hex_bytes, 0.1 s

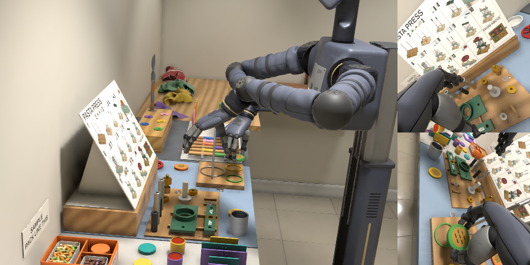R 168 620 1661, -1 100 0, -63 -1 -78, 45, tips 15 12 124, 25 72 125, 7 72 125, -10 42 56, -22 42 51. L 55 518 1429, 0 100 0, 100 0 -5, 96, tips 15 12 123, 21 -106 124, 4 -106 125, -13 -107 122, -28 -104 102. Base. Camera 1521, 2 31 95, 100 -6 0

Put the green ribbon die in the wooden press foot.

81B8298B68057FE81FADD800800800800800800800800800800800800800800800800800800800800800000800800800800800800800800800800800800800800800800800800
